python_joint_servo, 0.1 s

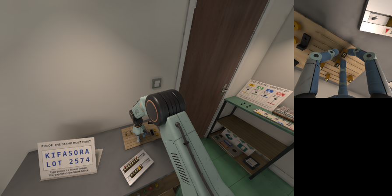R joints -7 40 92 -6 44 -79, 534 50 56, -1 -7 -100, -2 100 -7, 28, tips 0 -22 147, 19 11 146, -19 11 146. Torso joints 301. Base. Camera 55 178 726, 80 -31 -52, -36 -93 0
arm.servo_j([-0.121, 0.689, 1.600, -0.111, 0.770, -1.385])
arm.gripper.move(0.028)
arm.move_thumb(0.000, -0.022, 0.147)
arm.move_index(0.019, 0.011, 0.146)
arm.move_middle(-0.019, 0.011, 0.146)
torso.move(0.301)
base.move(0.000, 0.000, 0.000)

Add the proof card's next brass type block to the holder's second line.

arm.servo_j([-0.119, 0.705, 1.577, -0.113, 0.773, -1.376])
